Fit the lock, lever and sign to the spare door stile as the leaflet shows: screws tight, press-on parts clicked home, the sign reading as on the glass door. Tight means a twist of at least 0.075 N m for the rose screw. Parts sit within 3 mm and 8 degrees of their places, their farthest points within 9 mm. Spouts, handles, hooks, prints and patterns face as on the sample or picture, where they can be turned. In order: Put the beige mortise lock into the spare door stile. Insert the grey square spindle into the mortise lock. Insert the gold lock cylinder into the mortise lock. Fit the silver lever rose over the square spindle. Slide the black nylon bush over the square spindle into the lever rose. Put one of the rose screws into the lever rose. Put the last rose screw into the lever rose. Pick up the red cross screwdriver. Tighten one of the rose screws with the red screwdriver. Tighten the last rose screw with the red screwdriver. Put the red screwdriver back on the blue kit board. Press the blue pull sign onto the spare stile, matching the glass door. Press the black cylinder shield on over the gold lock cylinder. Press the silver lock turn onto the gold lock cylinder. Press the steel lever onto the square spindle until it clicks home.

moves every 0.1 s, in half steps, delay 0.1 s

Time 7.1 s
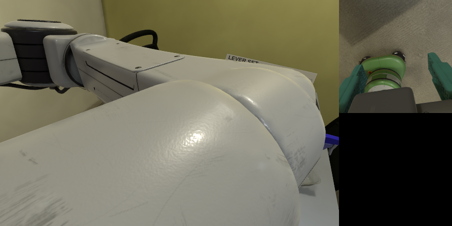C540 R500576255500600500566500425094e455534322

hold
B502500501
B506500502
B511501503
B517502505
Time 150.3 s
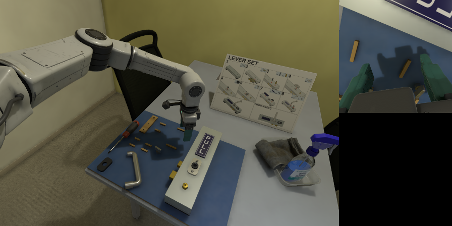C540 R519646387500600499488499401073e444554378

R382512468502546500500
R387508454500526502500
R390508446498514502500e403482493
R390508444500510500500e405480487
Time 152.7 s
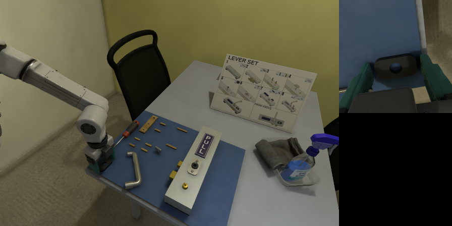C540 R448663356500600500451500413069e384552364

R500500500500500500460
R500498500500500500460
R500498500500500500490
R502496500500500500490
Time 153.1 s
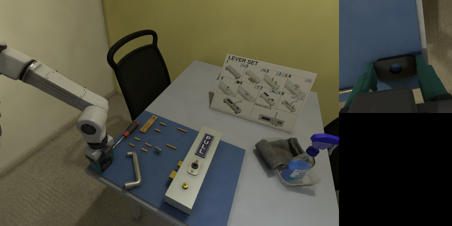C540 R448663356500600500451500413059e384552364

R508480497500500500490
R520464493e513474511
R555460480
R588464466
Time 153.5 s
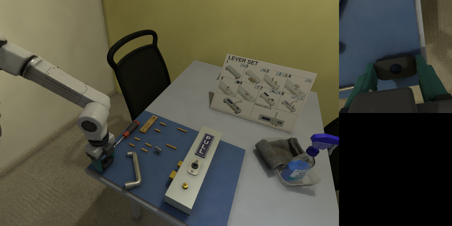C540 R454657354501600500451500413058e388549367

R607466458500498502500
R613466456e605524543
R615466456500498500500e611524536
R613466456e616520528
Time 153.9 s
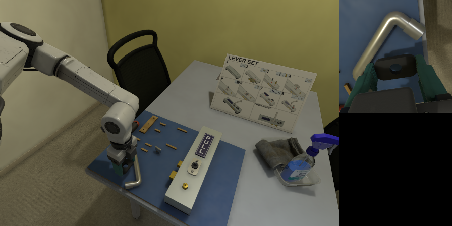C540 R480649343500600500452500412058e410554375

R613468456500498498500e618518520
R615466458e621514512
R615466458500498500500e627510503
R613466456500498500500e624506495
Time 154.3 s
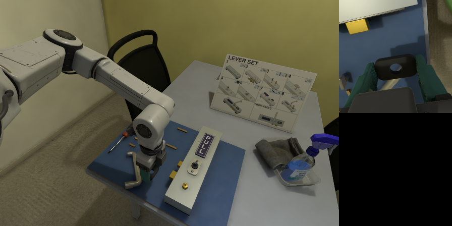C540 R502643335500600500453500412058e436557378

R607468458500498500500e615504488
R598472463e601502483
R572490473500498498500e573506483
R543508483
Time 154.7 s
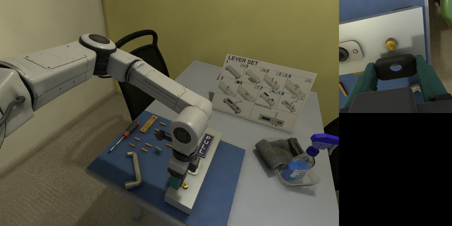C540 R522638327499600500454500411058e458558375

R518510493
hold
R500500500
hold
R500502500
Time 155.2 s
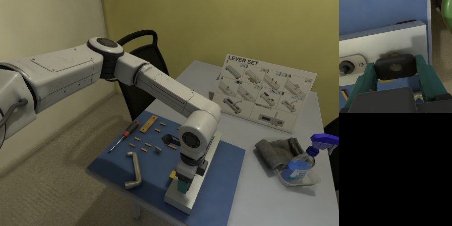C540 R524639326500600500454500411058e460560374

R498508500
R498516500
R500522500
R500526500
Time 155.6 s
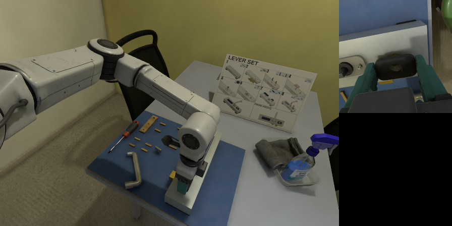C540 R524642327500600500454500411058e460562374

R500528500
R500528500
R500528500
R500530500
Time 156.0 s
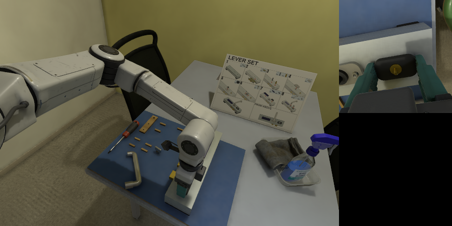C540 R524646327500600500454500411058e460564373

R500532500e504514496
Re504514496
R498522500
R498512500
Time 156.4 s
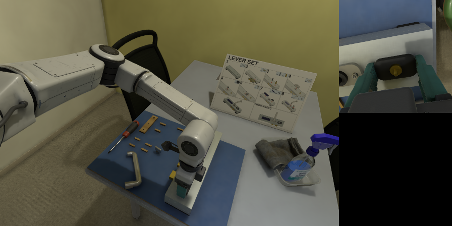C540 R524647327500600500454500411058e460564373

R500502500
R500496500
R500494500
hold
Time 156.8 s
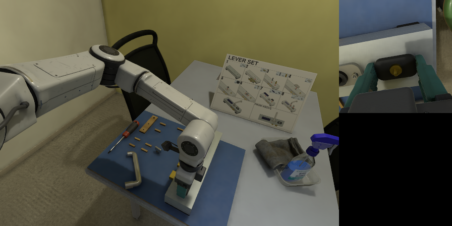C540 R524647327500600500454500411058e460564373

hold
R500496500
R500500500500500500510
R500500500500500500509
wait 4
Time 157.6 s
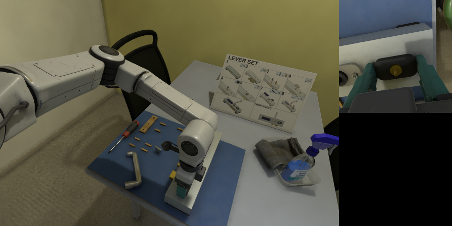C540 R524647327500600500454500411068e460564373

R500496500
R500480502
R495464508e493470509
R481468537500504500500
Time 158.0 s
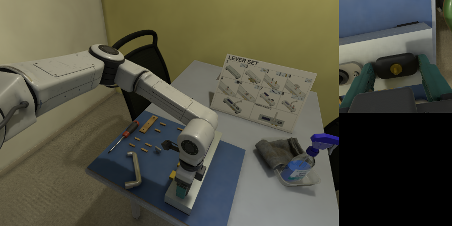C540 R524644327500600500454500411067e459561374

R465484571500508500460
R452508592500510500460
R447524600500512500460e415496512
R447530604500512500500e420496508
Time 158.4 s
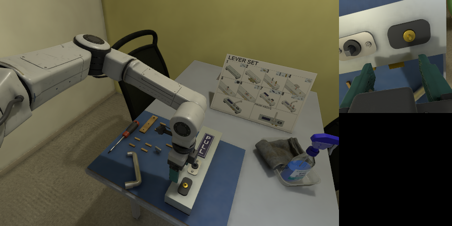C540 R516642342500600500449500414067e443559378

R447530604500510500460e426498503
R449530598500510500462e436500500
R454528587500510500500
R465520569502508500500
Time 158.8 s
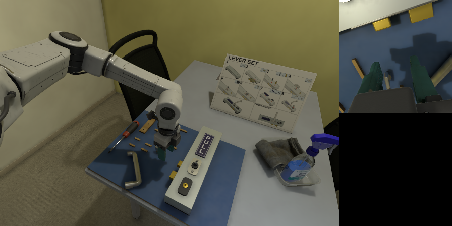C540 R505649364500600499442500418034e429559378

R475512546
R488506523500502500500
hold
hold
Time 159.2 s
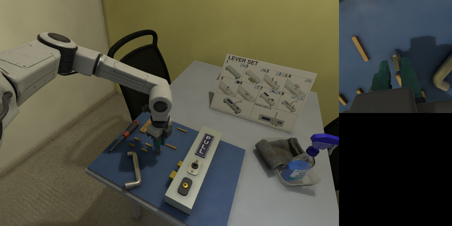C540 R501652373500600500440500420019e425560378

hold
hold
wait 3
R502500498
hold
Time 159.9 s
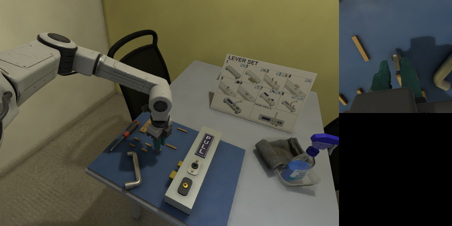C540 R501651373500600500440500420019e425559378

hold
hold
R496512502
R494524504500498500500
R494530504
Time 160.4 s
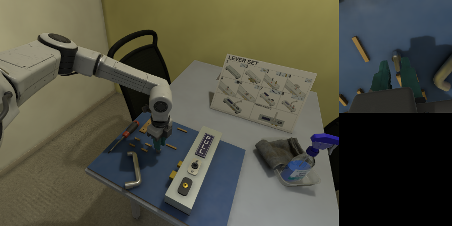C540 R501653373500600500440500420019e425561377

R496528502502498500500
R498526500
R500520500500500500481
R500512500
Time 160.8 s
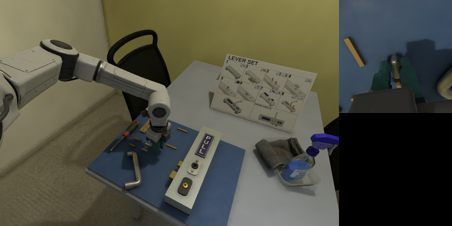C540 R500659373500600500441500419019e426565376

hold
hold
hold
hold
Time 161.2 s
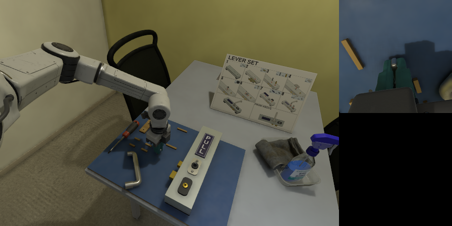C540 R500660373500600500441500419007e426565376

R500496498e504490502
R504480494500504500500
R509462483500516500500
R525452452500542502500
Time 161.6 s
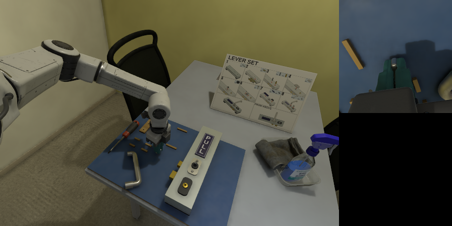C540 R501656371500600500437500422007e426562377

R541450421500568502500
R551450404500582500500e567466507
R553450400500588500500e577462505
R555450396500590500500e584462500
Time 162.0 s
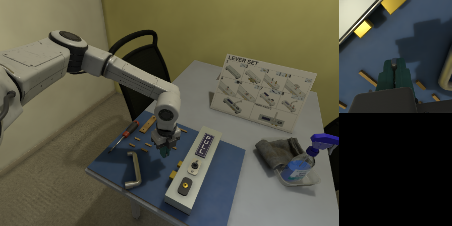C540 R511646353500600500405500469007e439555379

R555450396500588500500e590466494
R551452402500584500500e587474488
R546458411498578500500e583480482
R533480434498558500500
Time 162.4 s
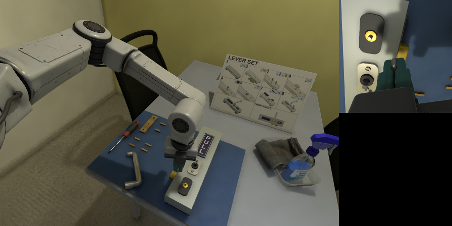C540 R521636332500600500405500531007e458549376

R521500460500534500500
R509506483500516500500
hold
R500500500
